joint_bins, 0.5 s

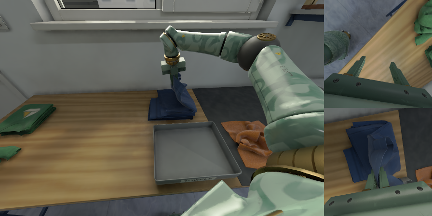R joints 118 44 -108 75 -124 113 18, 589 -366 196, 5 -20 -98, -43 -89 16, 9. L joints 71 60 -47 120 129 -137 20, 459 309 166, 18 2 -98, 98 13 18, 70. Torso joints 288. Base. Head -30 42. Camera 159 -42 489, 64 -37 -67, -50 -87 0

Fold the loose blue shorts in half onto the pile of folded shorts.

108 92 123 103 122 125 143 13 128 128 128 128 128 128 128 161 128 128 128 128 128 128
